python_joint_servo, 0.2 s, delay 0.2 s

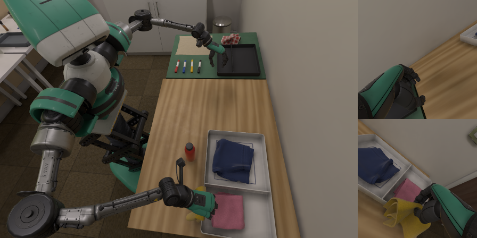R joints 95 78 -103 105 63 -44 39, 530 -369 132, 0 0 -100, 100 0 0, 4, tips 11 40 122, 21 57 125, 4 60 125, -13 55 122, -28 56 109. L joints 56 78 -54 100 74 -46 23, 555 372 177, 7 -14 -99, -100 4 -8, 39, tips 15 -20 124, 21 -74 125, 4 -74 126, -13 -75 122, -27 -76 110. Torso joints 251. Base. Camera 530 -493 876, -17 55 -82, 98 15 -10
right.servo_j([1.658, 1.368, -1.802, 1.828, 1.098, -0.775, 0.675])
right.gripper.move(0.004)
right.move_thumb(0.011, 0.040, 0.122)
right.move_index(0.021, 0.057, 0.125)
right.move_middle(0.004, 0.060, 0.125)
right.move_ring(-0.013, 0.055, 0.122)
right.move_little(-0.028, 0.056, 0.109)
left.servo_j([0.977, 1.353, -0.937, 1.742, 1.292, -0.808, 0.397])
left.gripper.move(0.039)
left.move_thumb(0.015, -0.020, 0.124)
left.move_index(0.021, -0.074, 0.125)
left.move_middle(0.004, -0.074, 0.126)
left.move_ring(-0.013, -0.075, 0.122)
left.move_little(-0.027, -0.076, 0.110)
torso.move(0.251)
base.move(0.000, 0.000, 0.000)

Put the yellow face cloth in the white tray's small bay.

right.servo_j([1.632, 1.268, -1.792, 1.699, 1.127, -0.744, 0.651])
right.gripper.move(0.000)
right.move_thumb(0.017, 0.051, 0.118)
right.move_index(0.021, 0.051, 0.122)
right.move_middle(0.004, 0.055, 0.123)
right.move_ring(-0.013, 0.054, 0.122)
left.move_thumb(0.015, -0.019, 0.124)
left.move_index(0.021, -0.073, 0.125)
left.move_middle(0.004, -0.073, 0.125)
left.move_ring(-0.013, -0.074, 0.122)
left.move_little(-0.027, -0.076, 0.109)
